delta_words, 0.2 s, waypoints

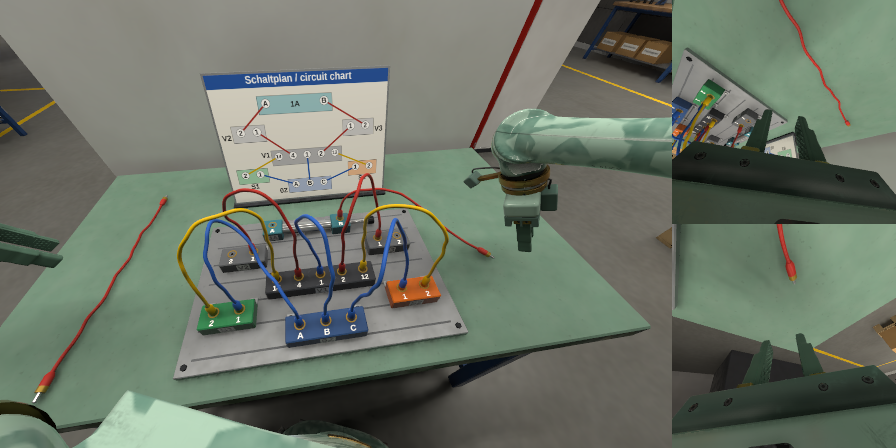R 379 374 305, 40 88 -26, 54 0 84, 34. L -465 316 230, 30 90 31, -69 -1 72, 34. Base. Head 12 47. Camera 495, 0 74 68, 100 0 0

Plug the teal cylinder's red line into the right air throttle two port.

R left 13 down 30 away 36 tipnear 2 ccw 4 tipright 5 L right 0 tipaway 0 B500500500 E500500
